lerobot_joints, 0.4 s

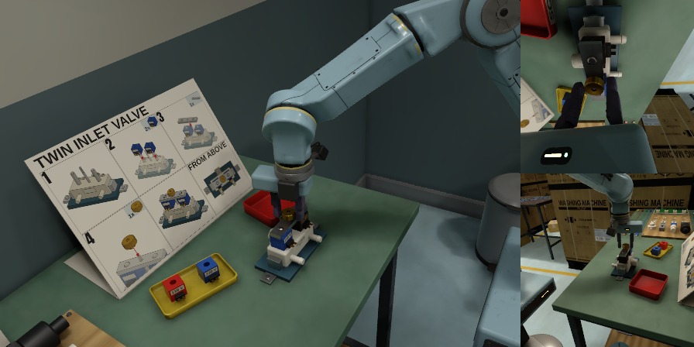R joints -20 29 16 94 -27 68 -82, 510 267 102, 0 1 -100, -98 -20 0, 34. Torso joints 446. Base. Camera 160 803 603, 53 -66 -53, -82 -57 -11
{"j1.pos": -19.5, "j2.pos": 29.4, "j3.pos": 15.9, "j4.pos": 93.8, "j5.pos": -27.3, "j6.pos": 67.8, "j7.pos": -82.0, "grip.pos": 47, "t1.pos": 446.0, "forward.pos": 0.0, "left.pos": 0.0, "turn_left.pos": 0.0}

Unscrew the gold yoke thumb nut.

{"j1.pos": -28.8, "j2.pos": 30.1, "j3.pos": 4.4, "j4.pos": 91.2, "j5.pos": -21.3, "j6.pos": 68.7, "j7.pos": -36.3, "grip.pos": 47, "t1.pos": 446.0, "forward.pos": 0.0, "left.pos": 0.0, "turn_left.pos": 0.0}
